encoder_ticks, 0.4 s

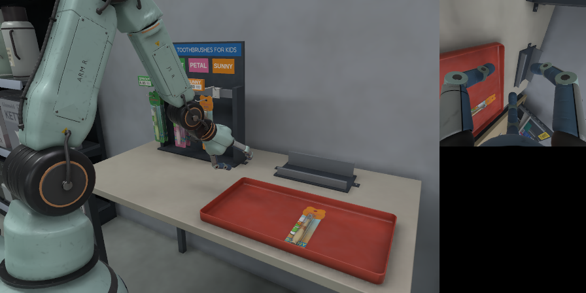R joints 6 9 135 15 -22 8, 484 -82 135, 71 -18 -68, 58 -41 71, 70, tips 0 -43 146, 37 21 146, -37 21 146. Torso joints 159. Base. Camera -281 -535 493, 78 53 -34, 55 -83 -3
2119,2150,3580,2213,1799,2137,70,0,-43,146,37,21,146,-37,21,146,159,0,0,2048

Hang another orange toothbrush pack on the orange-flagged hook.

2291,2179,3438,2215,2151,2007,70,0,-43,146,37,21,146,-37,22,147,159,0,0,2048
